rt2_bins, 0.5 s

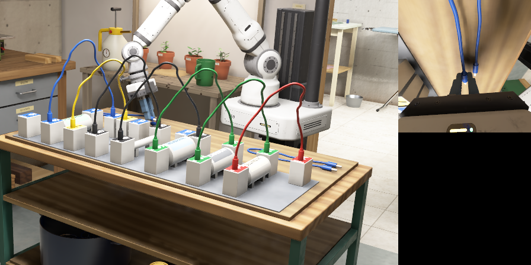R 523 -128 915, -9 33 -94, -98 -19 3, 13. Base. Camera 1876 1263 1424, -73 -63 -28, -66 75 6

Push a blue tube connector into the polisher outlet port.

0 111 115 158 62 140 150 255 128 128 128
